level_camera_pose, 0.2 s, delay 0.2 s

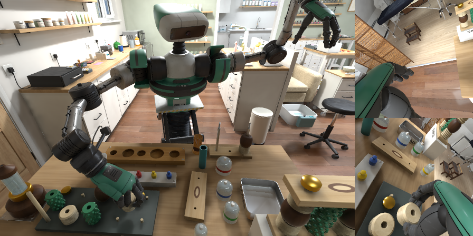R -154 456 311, -1 100 0, 97 1 -24, 36, tips 15 22 124, 24 73 126, 6 72 125, -10 40 62, -21 39 55. L 496 99 698, 0 100 0, -45 0 89, 96, tips 15 12 123, 21 -106 124, 4 -106 125, -13 -107 122, -28 -104 102. Base. Camera 530, -1 51 86, 100 2 0
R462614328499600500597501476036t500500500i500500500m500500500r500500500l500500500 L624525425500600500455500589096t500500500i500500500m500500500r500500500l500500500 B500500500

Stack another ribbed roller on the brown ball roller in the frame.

R477603339499600500593501462021t502527492i498485496m500487496r500500496l500501497
